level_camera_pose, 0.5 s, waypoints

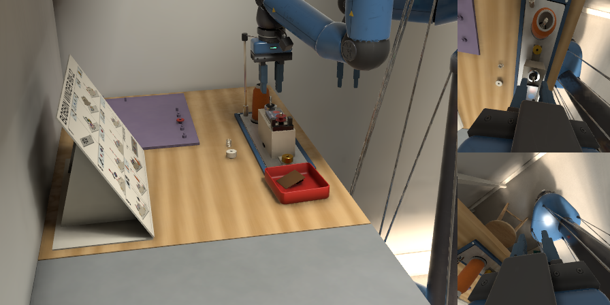R 318 568 1736, 0 100 0, 98 0 -19, 33. L 93 517 1558, 0 100 0, 99 0 16, 28. Base. Camera 1480, -1 41 91, 100 3 0
R580642684500600500598500481033 L523629639500600500599500516028 B500500500

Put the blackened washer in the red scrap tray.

R579642684 L523639640500600500599500516028
